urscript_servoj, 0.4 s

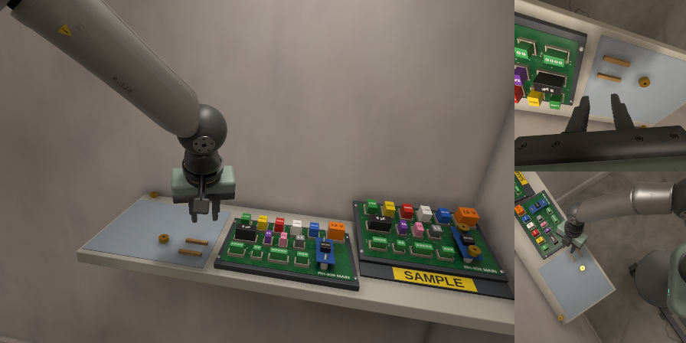R joints 24 32 18 103 21 39 92, 594 -13 84, 22 35 -91, -89 46 -3, 31. Torso joints 509. Base. Camera 323 -486 401, 61 70 -37, 77 -63 6
servoj([0.4227, 0.5522, 0.3157, 1.7924, 0.3728, 0.6859, 1.6034])
rq_move(184)
set_torso([0.509])
set_base([0.000, 0.000, 0.0000])

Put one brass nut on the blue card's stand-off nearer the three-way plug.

servoj([0.3129, 0.4747, 0.3237, 1.9517, 0.3257, 0.6507, 1.6297])
